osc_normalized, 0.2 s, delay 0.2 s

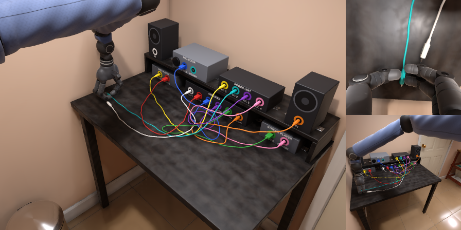R 800 -494 3, 3 5 -100, -63 78 2, 6, tips 0 -16 159, 15 11 160, -15 13 161. Base. Camera -411 -650 775, 80 -10 -60, -12 -99 1

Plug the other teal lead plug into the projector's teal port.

[0.003, 0.000, 0.023, 0.000, 0.000, 0.000, 1.00, 0.000, 0.039, -0.031, 0.000, -0.036, -0.024, 0.000, -0.036, -0.023, 0.000, 0.000, 0.000]
